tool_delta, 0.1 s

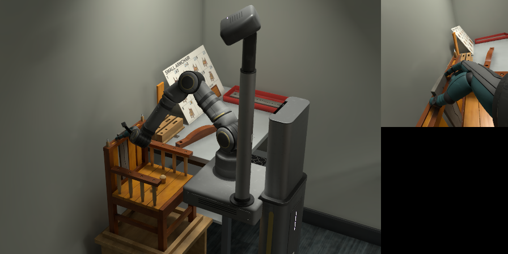R -293 1302 2354, -77 47 43, 49 0 87, 42, tips 12 2 105, 13 76 106, 5 37 62. Base. Camera 1782, 0 47 88, 100 0 0

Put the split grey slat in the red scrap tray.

R501500501500499500495t500504500i500497500m500500500 B500500500
